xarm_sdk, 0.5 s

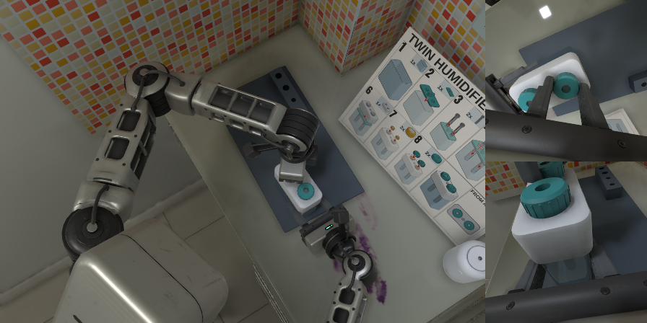R 437 225 61, -17 91 -38, 98 18 0, 51. L 427 280 148, 0 0 -100, 49 87 0, 35. Base. Camera 258 -7 1108, 8 34 -94, 93 -36 -5
right.set_servo_cartesian([437.2, 225.2, 61.2, 179.3, -67.8, 101.2])
right.set_gripper_position(397)
left.set_servo_cartesian([427.0, 279.8, 148.4, -180.0, -0.3, 150.7])
left.set_gripper_position(267)
base.move(0.0, 0.0, 0.0)

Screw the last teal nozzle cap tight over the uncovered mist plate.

right.set_servo_cartesian([437.1, 225.2, 61.2, 179.2, -67.8, 101.2])
right.set_gripper_position(320)
left.set_servo_cartesian([427.0, 279.9, 146.5, -180.0, -0.3, 152.6])
left.set_gripper_position(383)
